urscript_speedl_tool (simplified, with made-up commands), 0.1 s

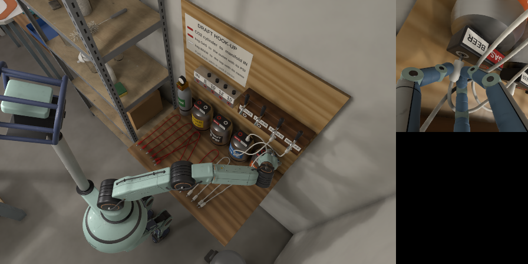R 376 1184 531, 37 62 69, -86 -5 51, 6, tips 0 -23 145, 5 2 147, -5 2 146. Base. Camera 1444, 0 87 49, 100 0 0

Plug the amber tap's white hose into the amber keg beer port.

speedl(in_tool([0.025, 0.001, 0.018, 0.00, 0.00, 0.00]), a=5)
rq_move(190)
set_thumb([0.000, 0.000, 0.000])
set_index([0.000, 0.000, 0.000])
set_middle([0.000, 0.000, 0.000])
set_base([0.000, 0.000, 0.00])
